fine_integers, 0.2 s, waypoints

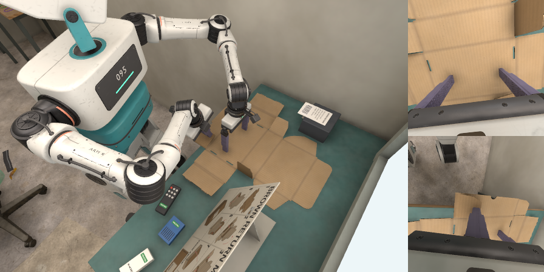R 353 118 29, 12 36 -93, 29 88 38, 0. L 463 141 15, 1 0 -100, -33 -94 0, 127. Base. Camera 590 -421 826, -25 53 -81, 94 34 -7
35326,11818,2898,4844,29876,5829,0,46329,14095,1479,30972,-5245,82,12744,0,0,0

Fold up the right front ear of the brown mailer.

35400,11646,4899,4844,29872,5860,0,47609,15765,3394,30917,-5188,-4,8744,-21,1,-2
